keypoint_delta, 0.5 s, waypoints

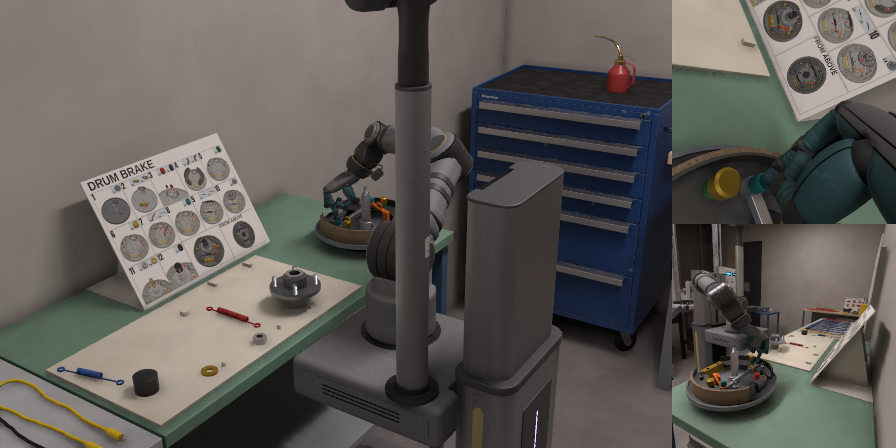R -19 743 1843, 0 100 0, -100 0 4, 0, tips 18 37 67, 14 40 105, 5 36 63. Base. Camera 1689, -1 38 92, 100 3 0

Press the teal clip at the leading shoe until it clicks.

R503513502t501500500i500500500m500500500 B500500500
